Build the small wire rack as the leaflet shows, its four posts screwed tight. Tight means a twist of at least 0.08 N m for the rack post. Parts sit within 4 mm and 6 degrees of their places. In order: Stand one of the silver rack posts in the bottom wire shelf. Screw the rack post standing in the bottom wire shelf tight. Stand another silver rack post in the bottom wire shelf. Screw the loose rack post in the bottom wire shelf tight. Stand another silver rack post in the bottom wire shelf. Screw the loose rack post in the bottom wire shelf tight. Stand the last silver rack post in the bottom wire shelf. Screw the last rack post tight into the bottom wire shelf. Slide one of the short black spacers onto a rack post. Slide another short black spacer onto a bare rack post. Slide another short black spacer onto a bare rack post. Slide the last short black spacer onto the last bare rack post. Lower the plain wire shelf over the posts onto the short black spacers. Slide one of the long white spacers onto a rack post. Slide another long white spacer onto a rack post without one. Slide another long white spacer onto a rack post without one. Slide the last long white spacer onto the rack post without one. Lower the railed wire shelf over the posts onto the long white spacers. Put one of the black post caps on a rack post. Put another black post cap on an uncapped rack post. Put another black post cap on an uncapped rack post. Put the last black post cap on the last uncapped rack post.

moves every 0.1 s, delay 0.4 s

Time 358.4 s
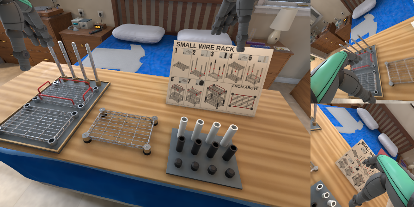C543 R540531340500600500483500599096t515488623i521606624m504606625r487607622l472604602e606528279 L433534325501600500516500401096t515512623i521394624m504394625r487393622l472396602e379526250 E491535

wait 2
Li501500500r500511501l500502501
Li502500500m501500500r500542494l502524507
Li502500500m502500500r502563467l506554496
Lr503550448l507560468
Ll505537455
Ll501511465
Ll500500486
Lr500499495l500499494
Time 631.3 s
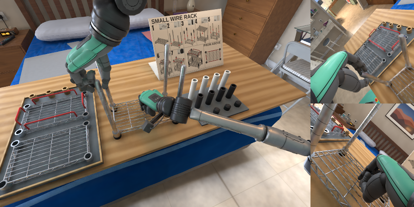C547 R482613343474592530441460570000t521544580i517551625m506544574r490540566l478538560e584570273 L458559320500600501600500510013t515467625i524439626m506438626r490460566l478461559e414489282 E506539

L500501502500516500500t500492498i499506499m500501499
L500501502500526499500t501487497i499508498m500503498r500500497l501500497
L499501502499540499500m500503498
L499501501499551500500t500490497r500500497e466505481
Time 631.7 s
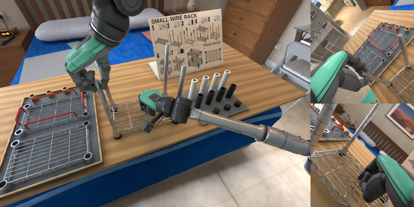C547 R482613343474592530441460570000t521544580i517551625m506544574r490540566l478538560e584570273 L458559320500600500600500505009t515467625i524440626m506444626r490460566l478461559e414489282 E506539

L499501502500557500500t500489497i499508498m500504498r500500497l501500498
L499501502500559499500t501488496l501500498e449527475
L499501502500559499500t501487496i498509497m500505498r500500497l500500498
L499501502500559499500t501486495m500505497r500500497l500500498
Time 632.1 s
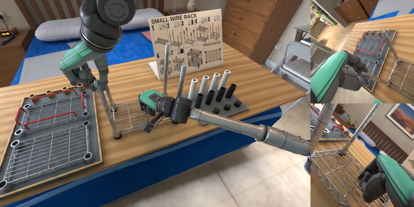C547 R482613344474592530441460570000t521544580i517551625m506544574r490540566l478538560e584570273 L458559320500600500593499463007t515464625i524440626m506444625r490460563l479461557e408490279 E506539

L500501503500558500500i498509497l500500498e455552469
L500501503500558500500r499499498l500499498
L500501503500557500500r499499498
Ri500500499 L500501504500555499500
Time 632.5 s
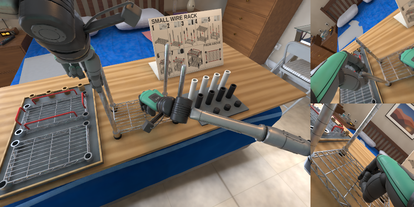C547 R482613344474592530441460570000t521544580i517551625m506544574r490540566l478538560e584570273 L458559320500600500536500407006t515464625i524441626m506444625r491460560l479461554e389499269 E506539

L500501504500554499500r500499499l500499499
L500501504500554499500
L500501504500554500500e505496511
L501501503500555500500t502486496r500499499l500499499e511489521
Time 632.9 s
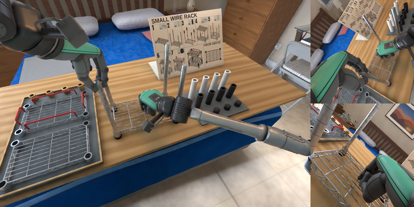C547 R482612343474592530441460570000t521544580i517550625m506544574r490540566l478538560e584570273 L458559320499600500458499409006t515464624i525441626m506444625r490459557l479460552e374518257 E506539

L501501503500557500500
L501501503499559500500
L501501503499560500500e528490541
L501501502499560500500
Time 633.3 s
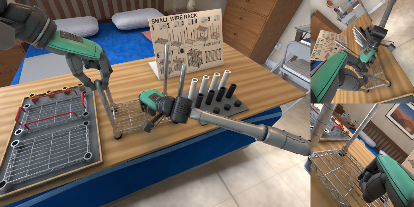C547 R482613344474592530441460570000t521544580i517551625m506544574r490540566l478538560e584570273 L458559321500600500407500462006t515464624i525441626m506444625r490458557l478459551e373522257 E506539

L501501502499560500500e537490540
L501501501499560501500
L501501501500554501500e536492530
L501501501500543501500e529492521
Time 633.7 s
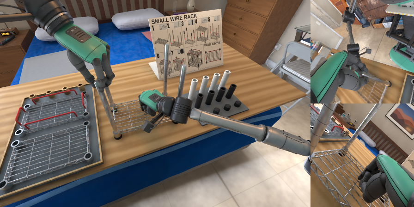C547 R482613344474592530441460570000t521544580i517551625m506544574r490540566l478538560e584570273 L458559321500600501409500541006t516464625i525441626m506444624r490458556l478458551e382518270 E506539

L500501501499527501500t500493498i499505498m500502499
L500501501499511502500t499500500i500501500m500500501
L499501502500495502500t500501500i500499500m500499500
L499501502500481501500t500501500i500498500m500498500
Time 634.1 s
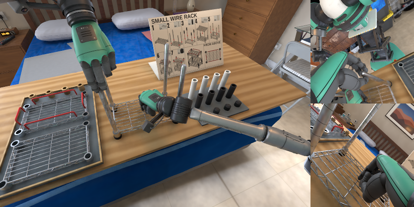C547 R482613343474592530441460570000t521544580i517551625m506544574r490540566l478538560e584570273 L459559321501600501463500593006t516464625i525441626m506444624r490458556l478458551e395515284 E506539

L498501502500467501500t500502500i499498500m500497500e480500484
L498501502500454501500t500503500i499497500m500497500
L498501502500445500500t500506499i499495499m500493500r500500503l500502503e464505467
L498500502500442500500i500496499r500501504l500501503
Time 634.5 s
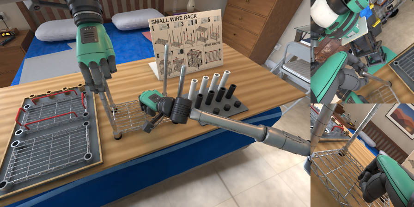C547 R482613344474592530441460570000t521544580i517551625m506544574r490540566l478538560e584570273 L459559321500600501471500596009t515466625i525439626m506443625r490458556l478458551e399514287 E506539

L498501501500441500500i500498499r500502507l501502506e465507458
L499501501500441500500t500501500l501500504
L499500501501442500500i500501500r500500504l500500503
L499500501501444500500r500500502l500500502
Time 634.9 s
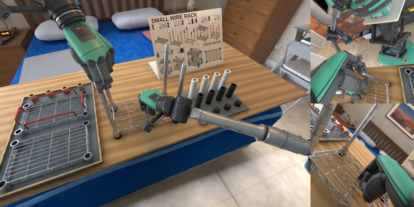C547 R482612343474592530441460570000t521544580i517551625m506544574r490540566l478538560e584570273 L459559321499600500419499558019t515470625i524435626m506437625r490458558l478459552e389514278 E506539

L500501501501445500500r500500502e486509473
L500501501500445500500
L500500501500446500500r500500501l500501501
L500500501500446500500r500500501
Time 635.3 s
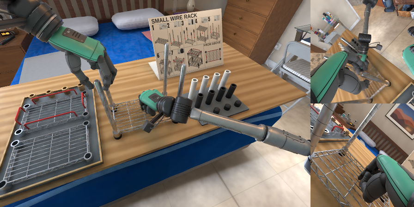C547 R482613343474592530441460570000t521544580i517551625m506544574r490540566l478538560e584570273 L458559321499600500402499481022t515472624i524434625m507435625r490459564l478460557e377518262 E506539

Ri500498499 L500500501500446500500
L500501502500444500500l501500501
L500501502500443501500e530461533
L500501502499441501500
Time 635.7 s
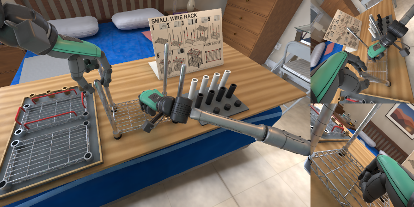C547 R482612343474592530441460570000t521544580i517551625m506544574r490540566l478538560e584570273 L458559320500600500442500419022t515472624i524435625m506435625r490460565l478461559e373521255 E506539

L500500502499441501500e547457537
L501501501499441501500e553460534
L500501502499441502500
L500501502499440502500e550479527
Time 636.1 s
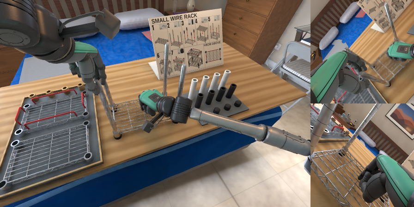C547 R482613343474592530441460570000t521544580i517551625m506544574r490540566l478538560e584570273 L458559320501600500515500401022t515472624i524435625m506435625r490460566l479461560e379511263 E506539

L501501501498442502500t500498500i500502500m500501500e546482520
Ri501498499 L501501501498452501500t500496499i499502499r500500499l500500499e539481510
L501500502499464501500t500499500i500501500r499500500l500500499
L500500502500478500500t500497500i500502500m500501500r500500499e515494503
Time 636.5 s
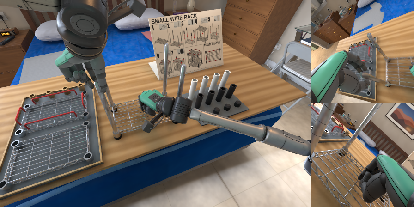C547 R481613344474592530441460570000t521544580i517551625m506544574r490540566l478538560e584570273 L458559320501600501583499444022t515472624i524435625m506435625r490460566l479461560e397496276 E506539

Ri500498499 L500502502499488500500t500493498i499504499m500503499r500500498l500500498
L500501502499495500500t500501500i500499500m500500501r500500501l500500501
Li500498501m500499501r500500501l500500501
hold
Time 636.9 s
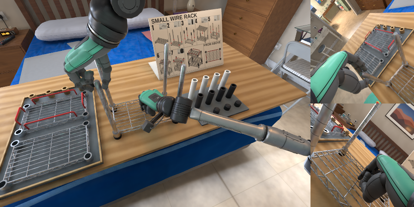C547 R482613344474592530441460570000t521544580i517551625m506544574r490540566l478538560e584570273 L458559320500600501600500503018t515470624i524436625m506436625r490460566l479461559e412489281 E506539

hold
Lt500496501i500506500m500506500
L501501502500501500500
Lt500495500i500507499m500506499
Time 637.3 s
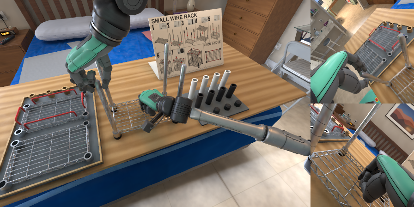C547 R482612343474592530441460570000t521544580i517551625m506544574r490540566l478538560e584570273 L459559320500600500600500510018t515470624i524436626m506436626r490460566l479461559e415489282 E506539

L500501501500502500500t500494499i500502499m500506499
L500501502500504500500t500499499m500506499
L500500502500508500500t500496499i499504499m500501499
L500500502499516500500t500491497i499507498m499502498r500500498l500500498
L500501502500526499500t500489497r500500497l501500497
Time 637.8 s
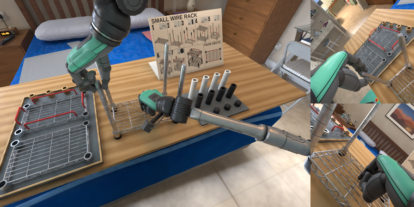C547 R482612343474592530441460570000t521544580i517551625m506544574r490540566l478538560e584570273 L459559320500600500600500509010t515467625i524440626m507441626r490460566l479461559e415489282 E506539

L499501502500540499500m500503499r500500497e477500486
L498500502500551499500r500500497l501499497
L499500501500557500500t501490497i498507498m500504498r500500497
L499501502500559500500t501488497r500500497l500500498e448530478
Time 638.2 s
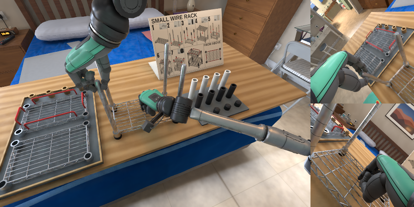C547 R482612343474592530441460570000t521544580i517551625m506544574r490540566l478538560e584570273 L459559319500600500600500497009t515466625i524441626m506443625r490460566l478461559e413489281 E506539

L499501502500559500500t501487496i498508498m500505498r500500497l500500498
L499501503500558499500i498508497m500505498l500500498e447551471
L499501503500558499500r500499497l500499498
L499501503500558500500
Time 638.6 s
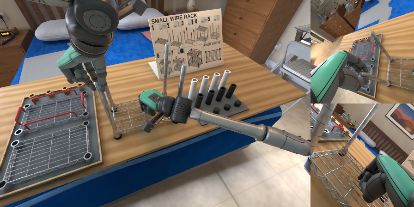C547 R482613344474592530441460570000t521544580i517551625m506544574r490540566l478538560e584570273 L458559320500600500577500437007t515465624i524441626m506443625r490460561l479460555e400491274 E506539

Ri500499499 L500501503500557500500
L500501504500555500500r500499499l500499499
L500501504499554499500
L500501504499554499500
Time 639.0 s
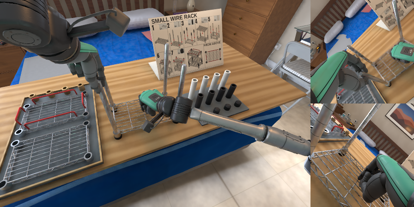C547 R482612344474592530441460570000t521544580i517550625m506544574r490540566l478538560e584570273 L458559320500600500506500400007t515465624i524442626m506444625r490460558l479460553e380510263 E506539

L500501504500555499500r499499499e506495511
L500501503500556500500
Ri500499499 L501501503500557500500
L501501503499558500500
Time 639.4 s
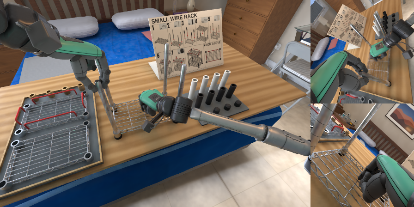C547 R482612344474592530441460570000t521544580i517551625m506544574r490540566l478538560e584570273 L458559320499600500435499424007t515465625i524441626m506444625r490458557l478458551e373522255 E506539

Ri500499499 L502501503498559500500e529489542
L502501502498560500500
L502501502499560500500e537489540
L502501501499560500500
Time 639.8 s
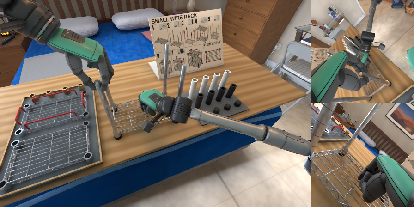C547 R482613344474592530441460570000t521544580i517551625m506544574r490540566l478538560e584570273 L458559321499600501400499491007t516465624i524441626m506444625r490458556l478458551e376519262 E506539

L502500501499554501500
L501501501499543501500e530493522
L501500501499527501500t499494498i499505499m500502499
L500500501499511501500t500501500i500501500m500500501
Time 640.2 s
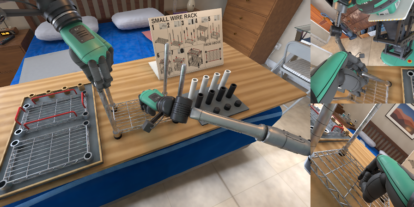C547 R482612343474592530441460570000t521544580i517551625m506544574r490540566l478538560e584570273 L459559321501600501425500567007t516465624i524441626m506444625r490458556l478458551e388516278 E506539

L500500502499495502500i500499500m500499500
L500501502499481502500t500501500i500498500m500498500
L499501502500467501500t500502500m500497500e481499485
L498501502500454500500t500503500i500498500m500497500
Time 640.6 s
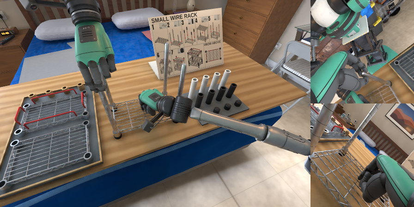C547 R482612343474592530441460570000t521544580i517551625m506544574r490540566l478538560e584569273 L459559320501600501476500597007t516465624i524440626m506444625r490458556l478458551e399513287 E506539

L498500502500446500500t499505500i500495500m500493500r500500503l501502502
L498501501500442500500i499496499r500501504l501502503e464507463
L499501501500441500500i499498499r501503504l500502506
L499501501500441500500r500501505l500501505
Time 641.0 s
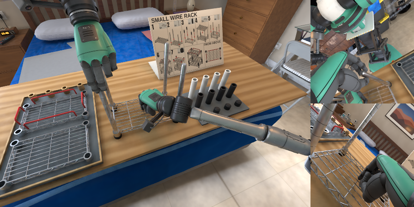C547 R482612343474592530441460570000t521544580i517551625m506544574r490540566l478538560e584569273 L459559320500600500455500589012t516467625i524438626m506442625r490458556l478458551e396513284 E506539

L499501501500442500500r500500504e475510461
L499500501500443500500r500499503
L500500500500445500500r500500502l501500502
L500501500500446500500r500500502
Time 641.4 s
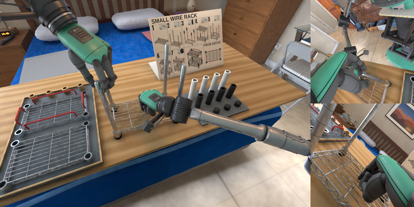C547 R482613344474592530441460570000t521544580i517551625m506544574r490540566l478538560e584570273 L459559321499600500405499531022t516472625i523434625m506435625r490459560l478461555e382516270 E506539

L500501501500446500500
L499500501500446501500
L500500502500446501500
L500500502500444501500
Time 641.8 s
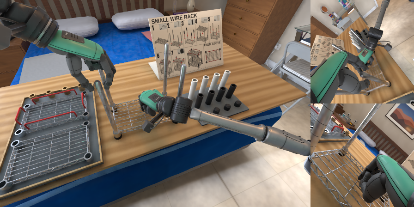C547 R482613344474592530441460570000t521544580i517551625m506544574r490540566l478538560e584570273 L458559321500600500411499454022t516472625i523434625m506435625r490459564l479461558e374520257 E506539

L500501502500442501500e529460532
L500501501500441501500
L500501502500441501500e547458537
L501501501499441501500e553461534
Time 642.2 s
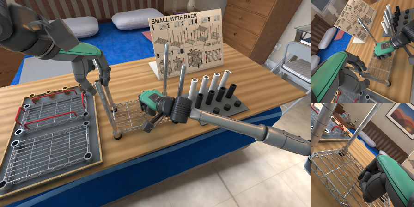C547 R482613344474592530441460570000t521544580i517551625m506544574r490540566l478538560e584570273 L458559320500600499466500406022t516472625i523434625m506435625r490459566l479461560e374518257 E506539

L501501502498441502500e554467530
L501501502498441502500
L501501502498443502500t499498500i500502500m500501500e544486522
L501501501499452501500t500495499i500501500m500502500e535487513
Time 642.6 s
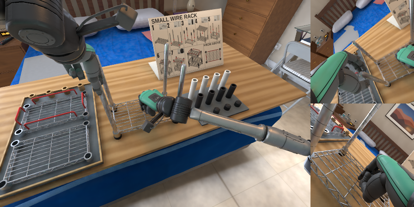C547 R482613343474592530441460570000t521544580i517551625m506544574r490540566l478538560e584570273 L458559320501600501545500411022t516472625i523434625m506435625r490459566l479461560e388502270 E506539

L500500501499464501500t500499500i500501500m500501500e528485504
L500500501499477500500
L500501502499487500500
hold
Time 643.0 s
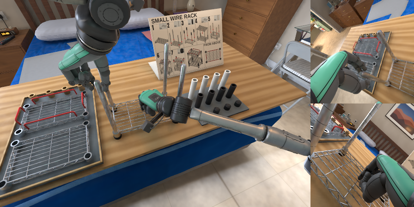C547 R481612343474592530441460570000t521544580i517551625m506544574r490540566l478538560e584570273 L459559320501600500596499471021t515472625i523435625m506435625r490459566l479461560e407493280 E506539

hold
L500500502500500500500
hold
hold
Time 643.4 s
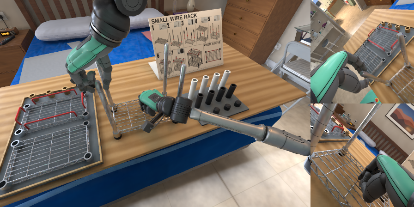C547 R482613343474592530441460570000t521544580i517551625m506544574r490540566l478538560e584570273 L459559319500600500600500508019t515470625i523436625m506436625r490459566l479461560e414489282 E506539

Lt500497500i500502500m500503500
L499501503500501500500t500495500i500504500m500505500
Lt500495500i500504500m500505500
L499501502500502500500t500495500i500504500m500505500
L500501502500504500500i500505500m500505500
L500501502500508500500t500500499i500499500m500505500
